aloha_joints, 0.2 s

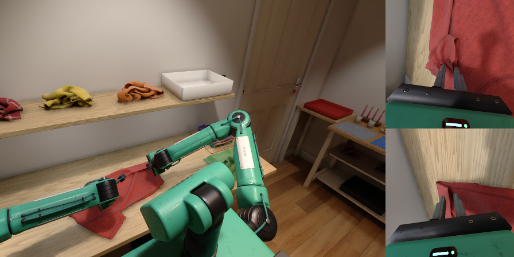R joints 122 31 -125 116 -121 56 2, 637 -116 43, 68 6 -73, -73 -8 -68, 19. L joints 105 40 -102 128 56 -91 14, 564 163 48, 65 17 -74, -71 -19 -68, 19. Torso joints 396. Base. Camera -118 170 757, 70 -51 -51, -56 -83 7
[1.838, 0.695, -1.781, 2.231, 0.981, -1.582, 0.249, 0.18, 2.130, 0.546, -2.182, 2.033, -2.104, 0.981, 0.041, 0.17, 0.396, 0.000, 0.000, 0.000]

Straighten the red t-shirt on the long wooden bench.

[1.862, 0.681, -1.716, 2.233, 1.158, -1.634, 0.274, 0.21, 2.191, 0.548, -2.168, 2.043, -1.911, 0.994, -0.060, 0.21, 0.396, 0.000, 0.000, 0.000]
